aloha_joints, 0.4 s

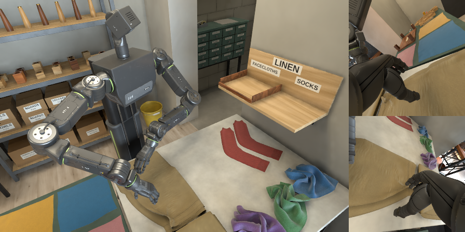R joints 67 73 -93 103 84 -41 -15, 460 -327 127, -12 -13 -98, 72 67 -17, 63, tips 13 2 105, 18 78 106, 3 77 105, -11 78 102, -23 78 91. L joints 50 4 -88 96 45 -44 7, 325 -222 126, 1 -21 -98, -8 97 -21, 62, tips 13 -2 104, 18 -77 106, 3 -77 105, -11 -78 102, -23 -76 91. Torso joints 781. Base. Camera 929 -602 907, -56 59 -58, 76 64 -8
[0.864, 0.076, -1.533, 1.684, 0.781, -0.764, 0.126, 0.77, 0.013, -0.002, 0.104, 0.018, -0.077, 0.106, 0.003, -0.077, 0.105, -0.011, -0.078, 0.102, -0.023, -0.076, 0.091, 1.175, 1.281, -1.620, 1.797, 1.468, -0.720, -0.263, 0.79, 0.013, 0.002, 0.105, 0.018, 0.078, 0.106, 0.003, 0.077, 0.105, -0.011, 0.078, 0.102, -0.023, 0.078, 0.091, 0.781, 0.000, 0.000, 0.000]

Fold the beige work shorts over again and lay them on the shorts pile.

[0.760, 0.179, -1.452, 1.818, 0.495, -0.959, 0.416, 0.85, 0.013, 0.001, 0.104, 0.018, -0.079, 0.106, 0.003, -0.081, 0.105, -0.011, -0.081, 0.102, -0.024, -0.081, 0.090, 1.085, 1.413, -1.639, 1.993, 1.095, -0.603, 0.278, 0.84, 0.012, -0.001, 0.105, 0.018, 0.080, 0.106, 0.003, 0.079, 0.105, -0.011, 0.080, 0.102, -0.024, 0.081, 0.090, 0.781, 0.000, 0.000, 0.000]
